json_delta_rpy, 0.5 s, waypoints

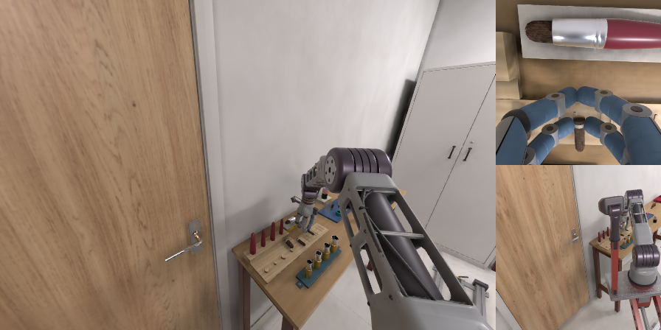R 962 -82 35, 1 1 -100, 67 -74 0, 0, tips 18 -7 146, 18 6 146, -18 13 147, -18 -12 147. Base. Camera 279 191 617, 94 1 -34, 1 -100 0

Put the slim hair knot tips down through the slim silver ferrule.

{"arm": {"position": {"x": -44.1, "y": 8.9, "z": 88.9}, "rotation": {"roll": 12.2, "pitch": -11.0, "yaw": 0.3}, "thumb": {"thumb_x": 0.0, "thumb_y": 1.9, "thumb_z": -1.0}, "index": {"index_x": 0.0, "index_y": -2.7, "index_z": -1.2}, "middle": {"middle_x": 0.0, "middle_y": -6.3, "middle_z": -2.2}, "ring": {"ring_x": 0.0, "ring_y": 6.6, "ring_z": -2.3}}, "base": {"forward": 0.2, "left": -0.1, "turn_left": 0.0}}
